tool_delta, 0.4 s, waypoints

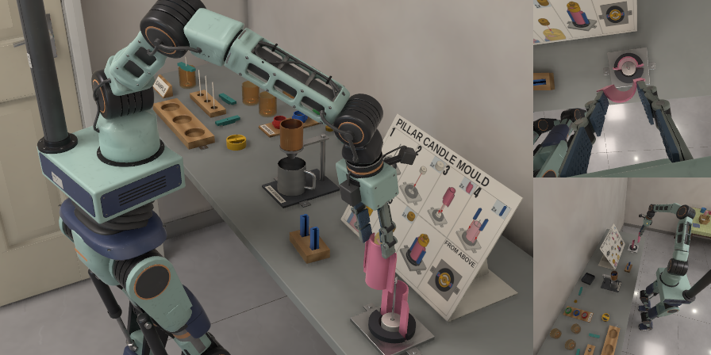R 187 831 1113, 18 97 15, 59 2 -81, 49. Base. Camera 1078, -1 53 85, 100 2 0

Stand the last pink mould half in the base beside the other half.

R492514587496502513494 B500500500
